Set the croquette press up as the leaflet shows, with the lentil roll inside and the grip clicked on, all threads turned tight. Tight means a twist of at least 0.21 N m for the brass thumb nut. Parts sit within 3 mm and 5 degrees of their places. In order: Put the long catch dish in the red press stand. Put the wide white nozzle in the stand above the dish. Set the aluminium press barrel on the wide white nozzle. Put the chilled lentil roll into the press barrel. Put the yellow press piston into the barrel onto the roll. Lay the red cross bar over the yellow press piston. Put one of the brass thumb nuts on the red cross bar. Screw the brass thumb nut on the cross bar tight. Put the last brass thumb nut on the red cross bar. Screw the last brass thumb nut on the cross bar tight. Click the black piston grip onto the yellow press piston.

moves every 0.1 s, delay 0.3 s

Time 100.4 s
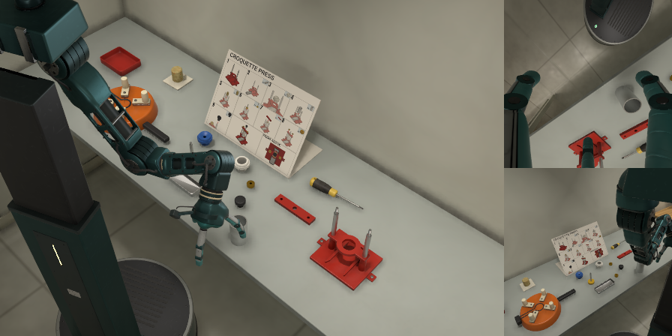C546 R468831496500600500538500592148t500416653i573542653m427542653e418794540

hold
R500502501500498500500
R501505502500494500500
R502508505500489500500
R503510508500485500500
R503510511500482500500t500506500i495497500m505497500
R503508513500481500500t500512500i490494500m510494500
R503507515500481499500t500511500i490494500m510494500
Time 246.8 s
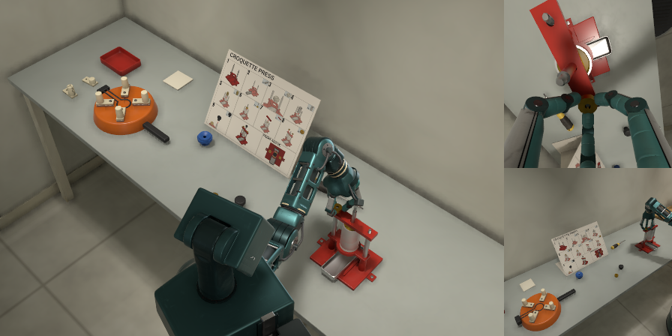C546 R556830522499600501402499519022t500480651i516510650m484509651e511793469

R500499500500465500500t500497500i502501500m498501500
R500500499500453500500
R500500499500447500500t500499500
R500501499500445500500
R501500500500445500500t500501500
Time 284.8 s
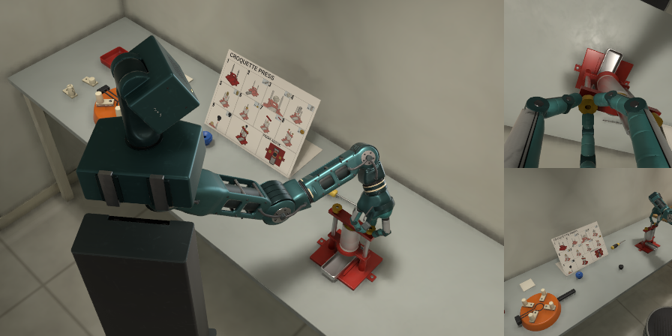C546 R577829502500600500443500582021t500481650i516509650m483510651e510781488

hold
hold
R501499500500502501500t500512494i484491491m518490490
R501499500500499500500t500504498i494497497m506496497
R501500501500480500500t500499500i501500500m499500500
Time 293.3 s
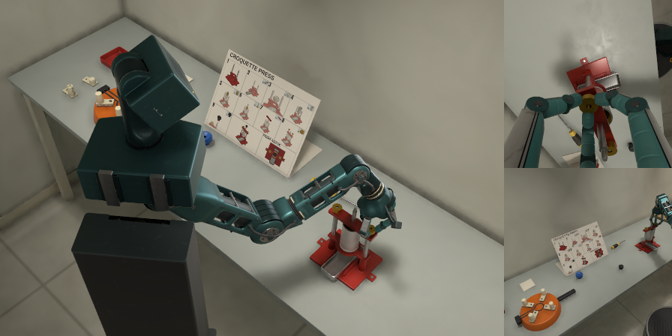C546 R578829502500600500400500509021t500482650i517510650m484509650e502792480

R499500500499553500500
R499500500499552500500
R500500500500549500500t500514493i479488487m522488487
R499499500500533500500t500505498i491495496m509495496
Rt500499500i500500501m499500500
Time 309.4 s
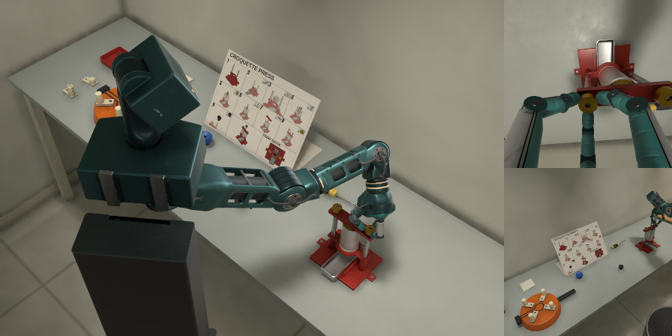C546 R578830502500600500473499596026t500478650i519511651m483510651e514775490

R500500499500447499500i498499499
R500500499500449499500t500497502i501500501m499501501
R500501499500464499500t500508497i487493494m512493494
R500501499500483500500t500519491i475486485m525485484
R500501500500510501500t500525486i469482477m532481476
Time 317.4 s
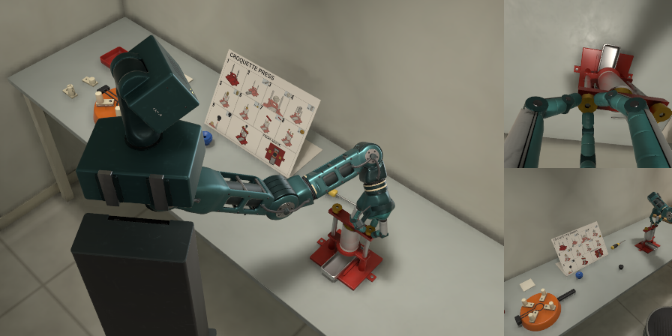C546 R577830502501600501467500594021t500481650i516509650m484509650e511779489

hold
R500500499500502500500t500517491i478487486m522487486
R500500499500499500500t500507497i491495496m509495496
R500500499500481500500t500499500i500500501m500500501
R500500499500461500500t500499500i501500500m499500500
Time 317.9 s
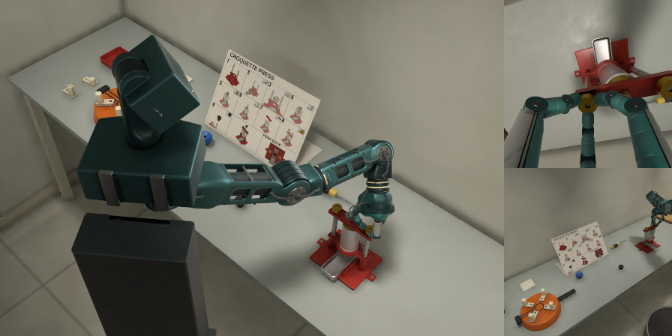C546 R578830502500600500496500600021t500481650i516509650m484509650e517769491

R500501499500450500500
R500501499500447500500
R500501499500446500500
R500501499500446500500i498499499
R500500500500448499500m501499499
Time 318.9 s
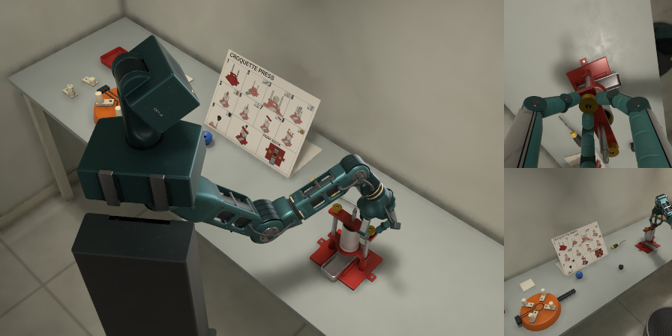C546 R578830502500600499401500511026t500479650i519511651m482511651e502792480

R501500500500551500500t500522488i472484480m529483479
R501499500500554500500t500521488i473484481m528484480
R501499499500555500500i474485482m527484481
R501500499499555500500
R501499499499553501500
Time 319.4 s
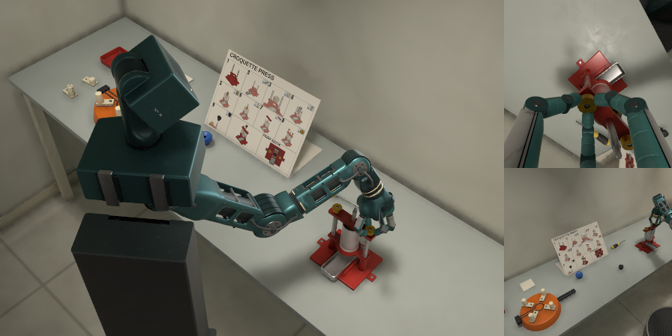C546 R577830502500600500415500552021t500480650i516509650m485509650e503790483

R501499499500550501500t500517491i478487486m522487485
R500499498500533500500t500507498i491495496m509495496
R500499498499513500500t500499500i500500501m500500501
Rt500499500i501500500m499500500
Rt500498499i501500499m499501499
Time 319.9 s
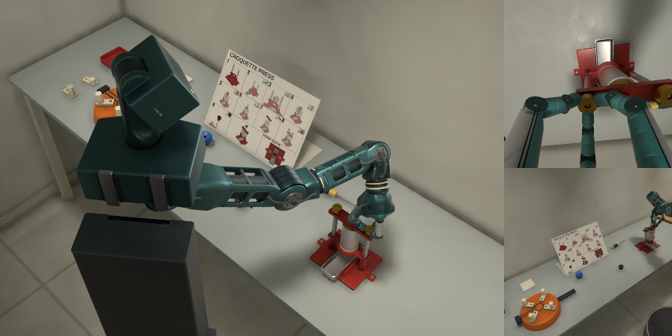C546 R578830502500600501491500600021t500480650i516509650m484509650e515772490

hold
Rt500499500
Rt500501500
R500500500500498500500t500496503i504502502m496502502
R500500500500481500500t500497502i500500501m500500501
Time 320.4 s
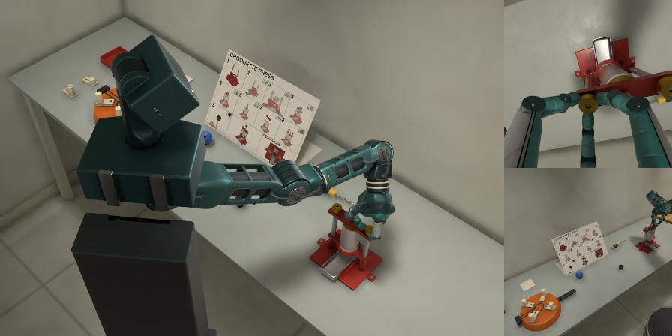C546 R578830502500600500496500600027t500478650i519511650m481511650e517769491

R499501501501461500500t500497502i503502502m497502502
R499501501500450500500
R499500500500448500500
R499500499500447500500
R500500499500447500500
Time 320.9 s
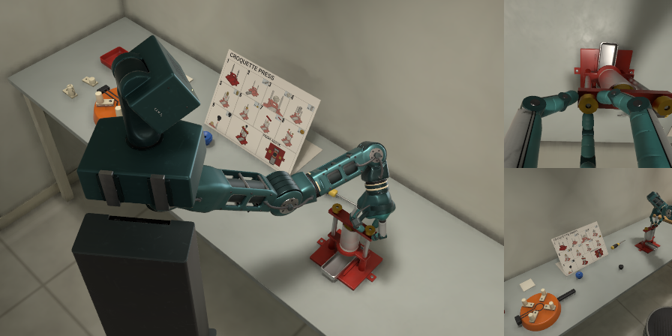C546 R578830502500600501460499592033t500474652i522512652m479512652e513776490

R500500499500448499500
R500500499500451499500
R500500499500468499500
hold
R500500500500498500500
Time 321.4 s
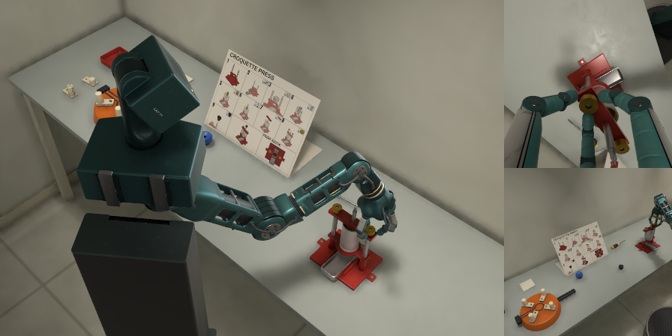C546 R578830502500600500404500528035t500474652i523513653m478513653e503791482

Rt500502500i497499500m502499500
Rt500505500i495497500m505497500
Rt500505500
R499500500t500505500i495497500m505497500
Rt500505500i497498499m500500499
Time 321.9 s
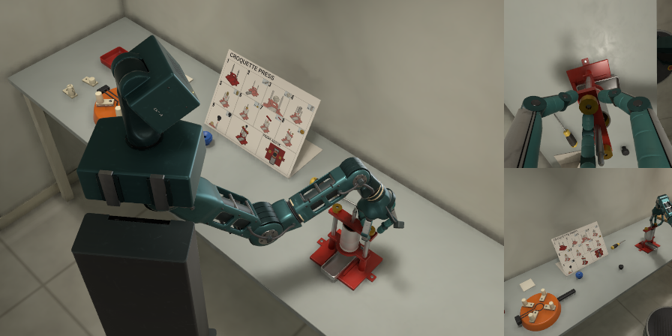C546 R578830502501600500400501500033t500475652i522512653m479512653e501793479

Rt500505500i499500499m500500499
Rt500509496i487492493m514492493
Rt500517490i475486485m526485485
R499500500500502500500t500520488i472484482m529484482
R500500500500515500500i473485483m527485483
R500500500500531501500
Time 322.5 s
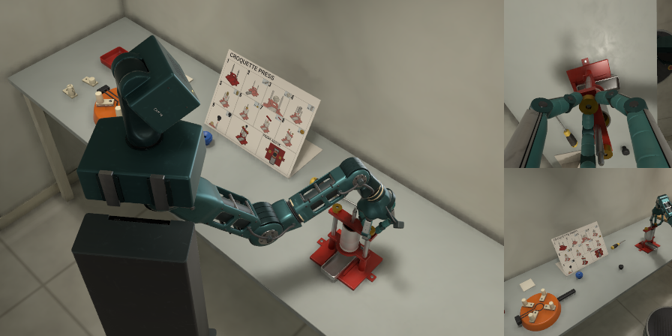C546 R578830502501600500400501500024t500482653i518510653m481511652e501793479

R500499500500540501500
R500500500500543500500t500521489i472484482m528484482
R500499500500543499500t500523486i469483478m531482478
R499499500500542500500t500526484i466481474m534481475
R500499500500542500500t500525485i467481476m533481476
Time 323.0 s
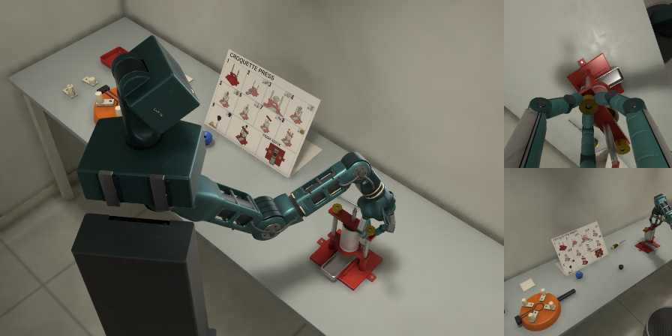C546 R578830502499600500407499537021t500482652i517510652m483510652e503790482

R500499501500542500500t500523487i470483479m530483479
R500499501500542500500t500520489i472485482m527485483
R500499501500540500500m528485482
R500499500499526500500t500523487i469483478m531483479
R500499501500510500500t500525485i466481475m533481476
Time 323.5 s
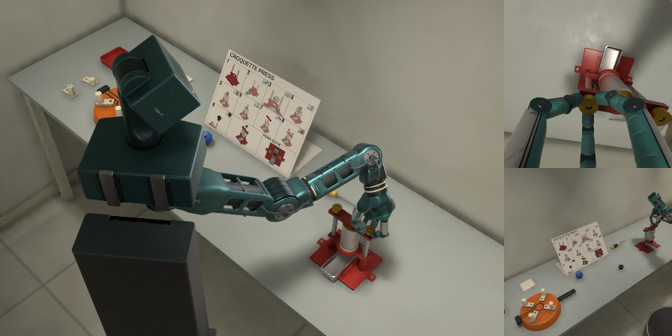C546 R578831502500600500453500588021t500483651i517510652m483510652e511779489

R500499501500502500500t500526484i464480473m535481474
Rm534481474
Ri464480473
Rt500522488i470483480m528484481
Rt500509496i488493494m512493494
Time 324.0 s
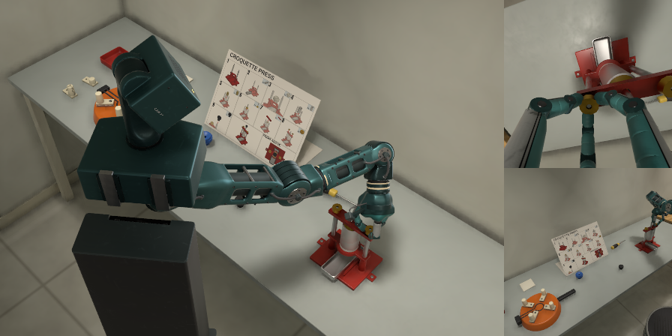C546 R578831502500600500498500600020t500483651i517510652m484509652e518768491

R499499501t500499500i500500501m500500501
Rt500499500i501500500m499500500
Rt500499499i501501499m499501499
Rt500499499i501501499m499501499
Rt500496499i504502499m496502499
Rt500494500i504503500m495503500
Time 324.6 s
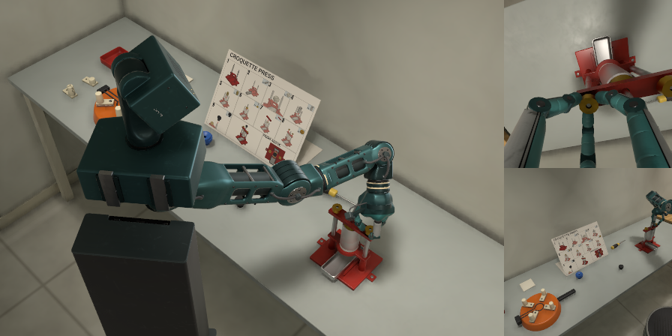C546 R578830502500600500497500600025t500480652i519511653m482510653e518768491

Rt500494501
Rt500497501
R500500500500498500500t500500501i500500501m500500501
R501500500500481500500t500503499i495497498m504497498
R500500500501460500500t500501500i499499500m501500500
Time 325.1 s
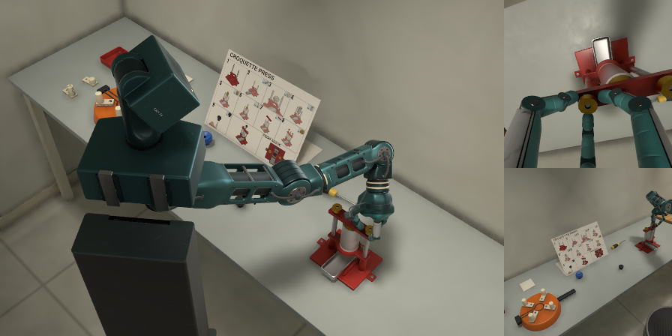C546 R577830502500600500498500600036t500474652i523513652m477513652e518768491

R499500500500449500500
R499500499500447500500
R499500499500446500500
R500500499500447499500
R500500499500448499500
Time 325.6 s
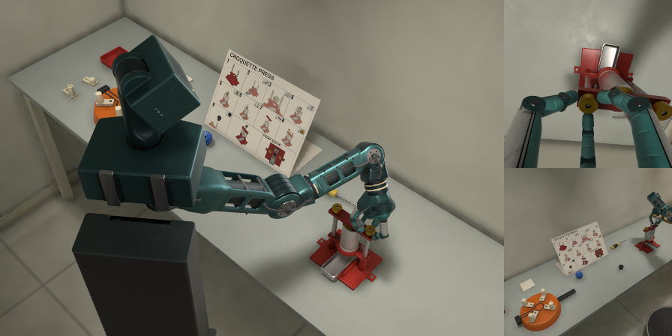C546 R578830502500600500452499588034t500474652i521512652m478513652e510780488

R500500499500451500500
R500500499500468500500
R500500499500488499500
hold
R500501501500500500500t500502500i498499500m501499500
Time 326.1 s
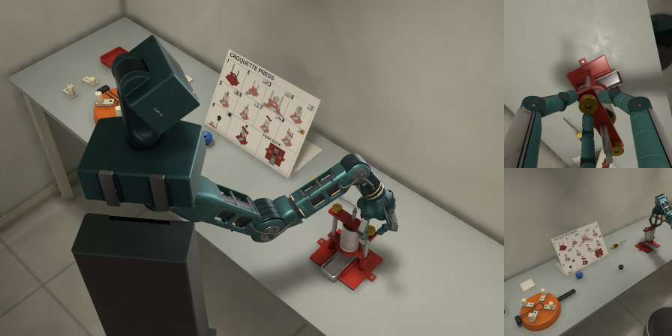C546 R578830502500600500401500511035t500474652i522513652m478513652e502792480

Rt500505500i496498500m504498500
R500500500i496498500
Rt500505500i496497500m504498500
Rt500505500i496497500m504498500
Rt500505500i499500500m499500500
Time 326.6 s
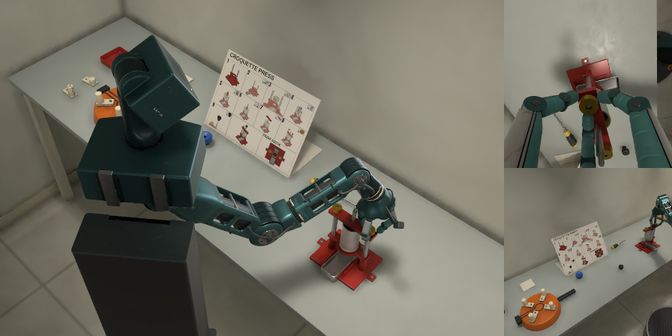C546 R578830502500600500400500500031t500476652i521512652m479512652e501793479

Rt500508496i488493494m512493494
Rt500519489i475485483m525486484
R499500500500502500500t500527482i464480472m535480473
R499499500500515500500m533481475
R499499500500531500500t500526484
R499499499500541500500i466480474
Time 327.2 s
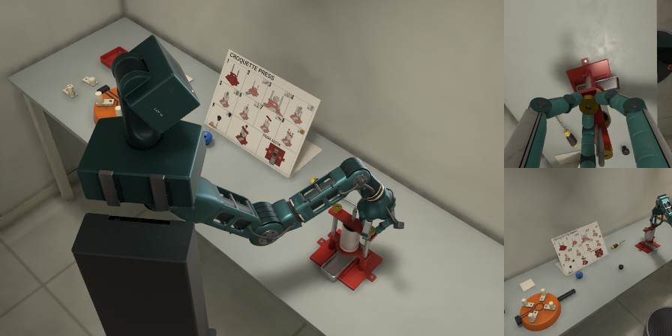C546 R578831502500600500400500500022t500482652i517510652m483510652e501793479

R498499500500543500500t500525485
R498499500500544500500
R499499502500544500500
R500499502500544500500
R501499503500544500500
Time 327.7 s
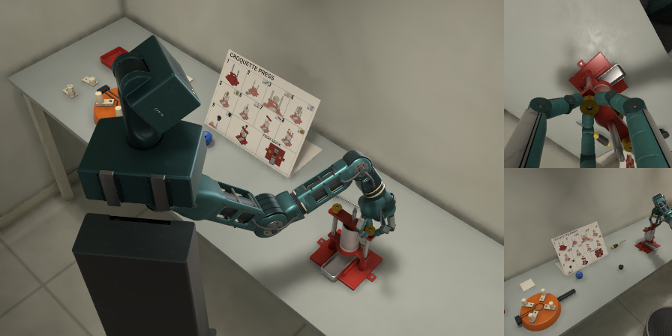C546 R578831501500600500413500550020t500483651i516509652m483510651e504789484

R502499503500545499500
R502499503499543499500
R502499499499530500500t500528484i468483476
hold
Ri465481473m530483477
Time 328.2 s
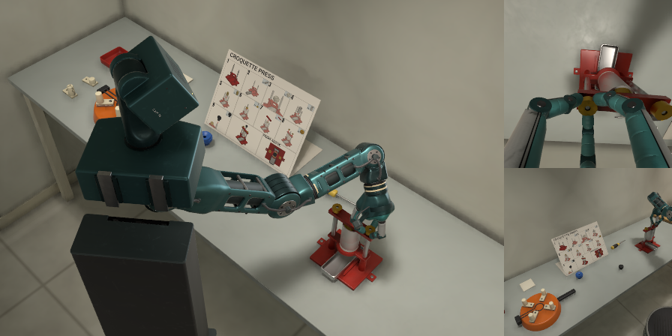C546 R577831502500600501472499596021t500481652i515509651m483510651e513776490

R498499501
hold
Rt500521488i470483480m525486483
Rt500508496i487493494m510494495
Rt500499500i500500501m499500500
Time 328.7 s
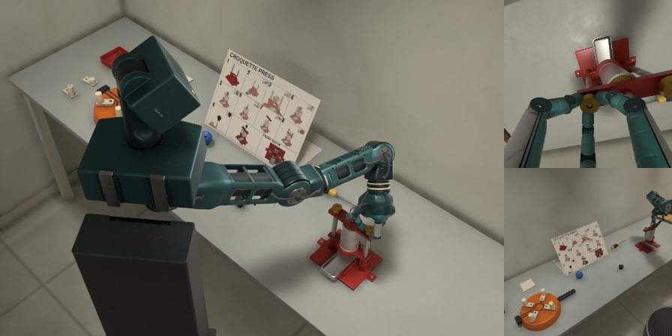C546 R578830502500600500496500600020t500483651i518510652m485509651e518769491

Rt500499500i501500500
Rt500499500i501501500m499501500
Rt500499499i501501499m499501499
Rt500496499i504502499m497502499
Rt500494500i503502500m495503500
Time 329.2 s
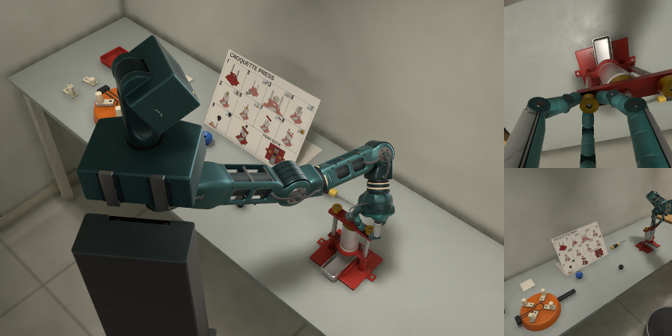C546 R578830502500600500497500600025t500480652i520511653m483510652e518769491

Rm496503501
hold
R500499500t500499501
R500490500
R501478501t500497501i503502500m497502501
